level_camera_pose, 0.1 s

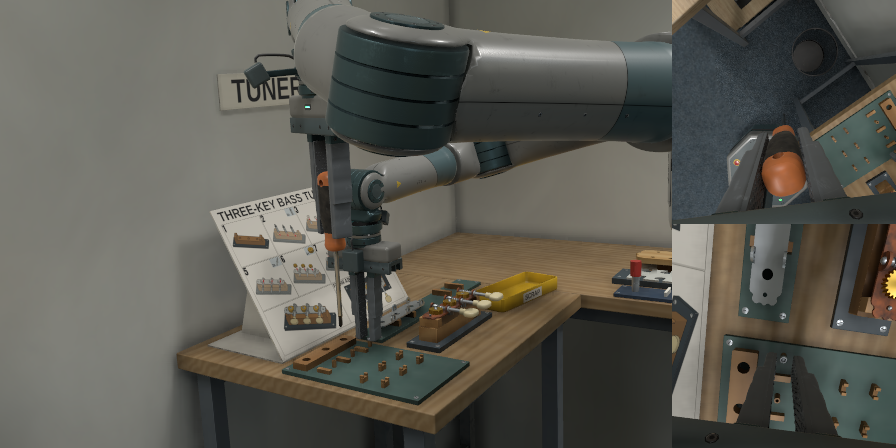R 31 439 1254, 0 100 0, 81 0 -59, 18. L -13 176 913, 1 100 0, -44 0 90, 33. Base. Camera 475, -1 19 98, 100 6 0
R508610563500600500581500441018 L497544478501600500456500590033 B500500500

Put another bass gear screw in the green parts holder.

R512603565 L497544478501600500456500590023
